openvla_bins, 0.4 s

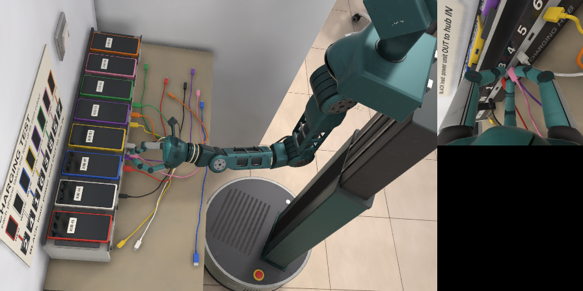R -247 28 1269, -98 7 20, 21 48 85, 20, tips 0 -18 152, 16 9 152, -17 10 153. Base. Camera 1228, 17 -47 -87

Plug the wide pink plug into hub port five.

128 129 129 128 128 128 35 128 128 128 128 128 128 129 128 128 128 128 128
